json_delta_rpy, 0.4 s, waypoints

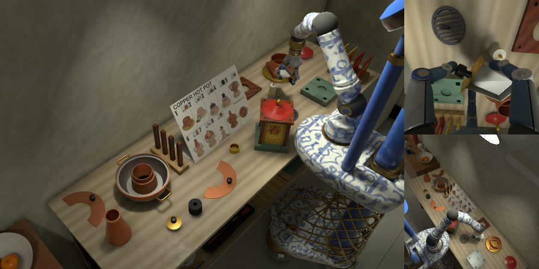R 449 -172 148, -3 3 -100, 89 -45 -3, 69, tips 0 -38 146, 38 23 146, -38 23 146. Base. Camera -283 1211 1339, 48 -48 -73, -71 -70 0

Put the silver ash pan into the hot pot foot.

{"arm": {"position": {"x": 19.5, "y": -66.2, "z": -100.4}, "rotation": {"roll": -0.5, "pitch": 0.1, "yaw": -12.9}, "grip": 0.38, "thumb": {"thumb_x": 0.0, "thumb_y": 7.9, "thumb_z": -2.3}, "index": {"index_x": -23.9, "index_y": -6.3, "index_z": -6.0}, "middle": {"middle_x": 23.9, "middle_y": -6.4, "middle_z": -6.0}}, "base": {"forward": -0.1, "left": 0.1, "turn_left": 0.0}}
